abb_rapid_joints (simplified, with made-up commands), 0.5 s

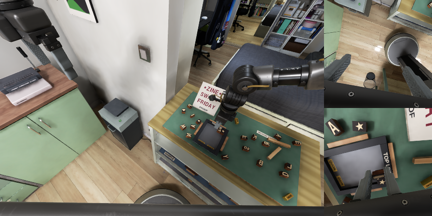R joints 98 37 -121 107 -64 -1 -75, 490 -287 63, -1 0 -100, 80 -60 0, 25. L joints 156 33 -125 115 -75 51 131, 409 270 449, 0 0 -100, -52 -86 0, 110. Torso joints 683. Camera 127 1 629, 64 1 -77, 1 -100 0
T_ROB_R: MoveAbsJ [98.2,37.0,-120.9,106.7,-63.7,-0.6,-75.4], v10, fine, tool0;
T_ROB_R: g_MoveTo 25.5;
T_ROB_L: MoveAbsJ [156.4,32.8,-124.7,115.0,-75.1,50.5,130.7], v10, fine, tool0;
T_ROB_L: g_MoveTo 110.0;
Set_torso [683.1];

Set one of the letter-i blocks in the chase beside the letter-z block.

T_ROB_R: MoveAbsJ [95.3,34.4,-121.9,103.1,-63.7,-1.1,-76.1], v50, fine, tool0;
T_ROB_R: g_MoveTo 13.5;
